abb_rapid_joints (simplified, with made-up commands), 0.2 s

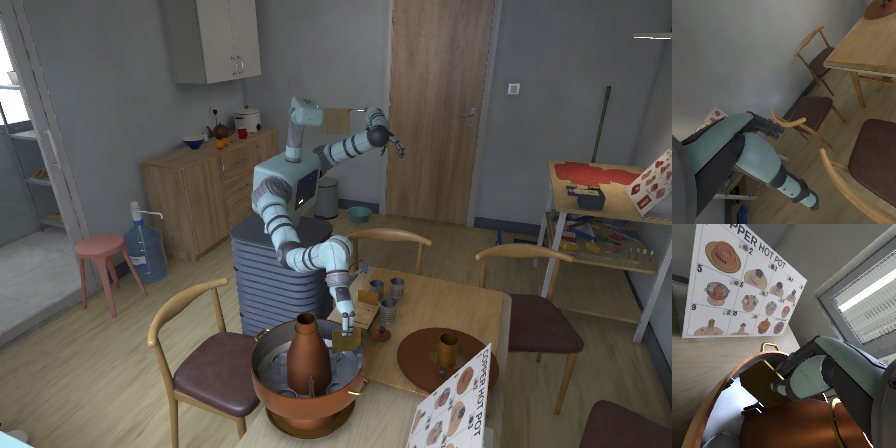R joints 55 50 28 58 30 -102 54, 563 -672 977, 2 -7 -100, 52 -85 7, 0, tips 13 33 104, 18 43 106, 4 44 105. L joints 125 16 88 123 35 144 9, 350 445 1128, 0 0 -100, -100 9 0, 81, tips 13 10 103, 18 -89 104, 3 -90 105. Torso joints 206. Base. Camera 876 -1447 1658, -36 83 -42, 92 39 -1
T_ROB_R: MoveAbsJ [54.8,50.1,27.6,58.0,29.5,-101.7,53.5], v10, fine, tool0;
T_ROB_R: g_MoveTo 0.0;
T_ROB_R: Set_thumb [12.6,33.0,104.1];
T_ROB_R: Set_index [17.7,43.4,105.6];
T_ROB_R: Set_middle [3.6,44.3,105.4];
T_ROB_L: MoveAbsJ [125.2,16.1,88.0,122.9,35.4,144.5,8.6], v10, fine, tool0;
T_ROB_L: g_MoveTo 80.6;
T_ROB_L: Set_thumb [12.7,10.4,103.3];
T_ROB_L: Set_index [17.8,-89.0,104.3];
T_ROB_L: Set_middle [3.4,-89.5,105.2];
Set_torso [205.6];
Set_base [0.0,0.0,0.0];

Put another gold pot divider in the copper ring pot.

T_ROB_R: MoveAbsJ [52.2,49.1,27.4,58.6,28.9,-98.9,53.4], v150, fine, tool0;
T_ROB_R: Set_thumb [14.3,46.4,99.0];
T_ROB_R: Set_index [16.7,33.8,101.6];
T_ROB_R: Set_middle [4.0,39.9,103.3];
Set_base [-0.1,0.0,0.0];
